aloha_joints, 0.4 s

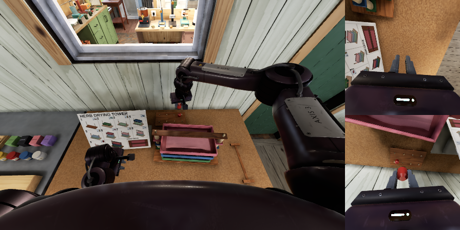R joints 91 15 -104 74 -68 -5 136, 588 -41 299, 22 5 -97, -23 97 0, 27. L joints -42 0 1 141 14 -95 75, 256 249 231, 6 0 -100, -100 1 -6, 16. Torso joints 941. Base. Head 0 54. Camera 128 0 842, 58 0 -82, 0 -100 0
[-0.734, 0.009, 0.020, 2.456, 0.247, -1.664, 1.309, 0.15, 1.580, 0.266, -1.809, 1.294, -1.189, -0.096, 2.376, 0.24, 0.941, 0.000, 0.000, 0.000, -0.001, 0.951]

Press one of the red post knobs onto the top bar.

[-0.733, 0.007, 0.021, 2.452, 0.247, -1.660, 1.308, 0.15, 1.579, 0.234, -1.775, 1.488, -1.220, -0.138, 2.393, 0.00, 0.943, 0.000, 0.000, 0.000, -0.001, 0.951]
